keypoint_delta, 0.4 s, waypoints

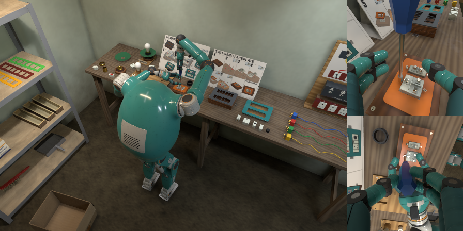R 53 1129 1553, 2 100 0, -25 0 -97, 15, tips 0 -17 145, 12 15 146, -12 16 146. L 45 1256 1548, 94 33 -11, -12 1 -99, 49, tips 0 34 145, 12 -33 146, -12 -32 146. Base. Camera 2171, 0 73 68, 100 0 0

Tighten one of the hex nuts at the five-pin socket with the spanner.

R502502500506500472486500523t500512495i500493498m500489496 L500500500501500505500500496t500500500i500500500m500500500 B500500500
